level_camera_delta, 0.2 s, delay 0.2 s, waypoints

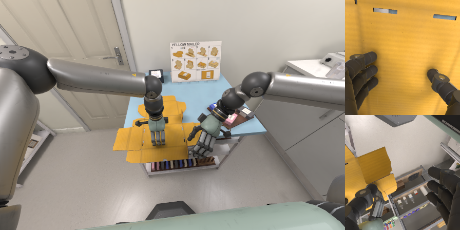R 85 437 238, -56 74 -37, 8 -39 -92, 80, tips 0 -50 145, 23 47 147, 0 47 147, -23 48 147. L -73 531 348, 0 100 -1, -11 1 99, 79, tips 0 49 145, 23 -48 146, 0 -48 146, -23 -47 146. Base. Head -6 47. Camera 551, 0 73 68, 100 0 0

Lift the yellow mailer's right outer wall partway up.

R590530520520502514501t500500500i500501500m500501501r500501500 L500512498501500500505t500502500i500498501m500498501r500501501 B500500500
